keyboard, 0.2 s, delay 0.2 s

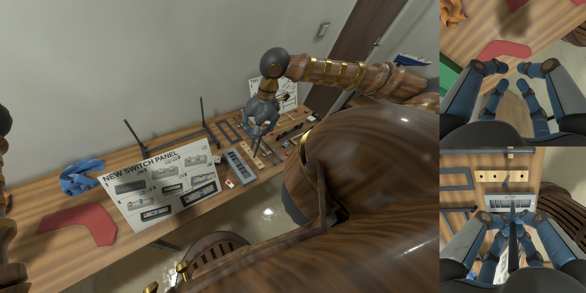R 157 462 442, 1 100 0, -30 1 -95, 6, tips 0 -13 178, 13 0 178, 0 13 179, -12 0 179. L -813 387 -20, 0 100 0, 85 0 53, 30, tips 0 25 179, 25 0 179, 0 -25 179, -25 0 179. Base. Head -32 51. Camera 1536, 0 78 62, 100 0 0

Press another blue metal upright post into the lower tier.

R> a47 r11 w6 x6 L> x1
